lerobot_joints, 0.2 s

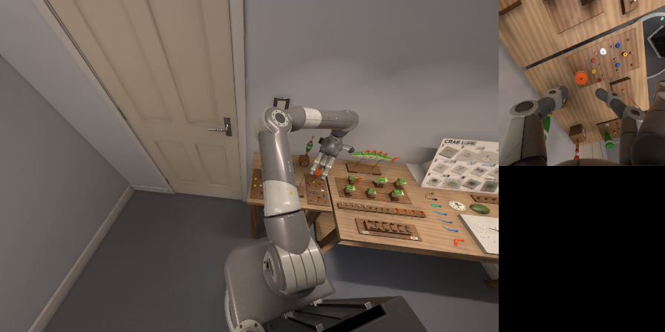R joints 4 67 -72 89 40 88 117, 481 -440 161, 0 0 -100, -66 75 0, 50, tips 0 -37 176, 30 125 157, 0 36 178, -30 125 157. Torso joints 826. Camera 13 134 871, 61 -18 -77, -29 -96 0
{"j1.pos": 4.1, "j2.pos": 66.7, "j3.pos": -71.5, "j4.pos": 89.1, "j5.pos": 39.7, "j6.pos": 87.6, "j7.pos": 117.1, "grip.pos": 33, "thumb_x.pos": 0.0, "thumb_y.pos": -37.4, "thumb_z.pos": 176.3, "index_x.pos": 30.3, "index_y.pos": 124.5, "index_z.pos": 156.9, "middle_x.pos": 0.0, "middle_y.pos": 35.5, "middle_z.pos": 178.5, "ring_x.pos": -30.3, "ring_y.pos": 124.7, "ring_z.pos": 156.9, "t1.pos": 826.5}

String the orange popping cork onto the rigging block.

{"j1.pos": 4.5, "j2.pos": 69.5, "j3.pos": -69.7, "j4.pos": 89.8, "j5.pos": 44.1, "j6.pos": 84.1, "j7.pos": 117.1, "grip.pos": 32, "thumb_x.pos": 0.0, "thumb_y.pos": -37.5, "thumb_z.pos": 176.2, "index_x.pos": 30.3, "index_y.pos": 124.2, "index_z.pos": 157.3, "middle_x.pos": 0.0, "middle_y.pos": 35.6, "middle_z.pos": 178.4, "ring_x.pos": -30.3, "ring_y.pos": 125.4, "ring_z.pos": 156.6, "t1.pos": 826.6}
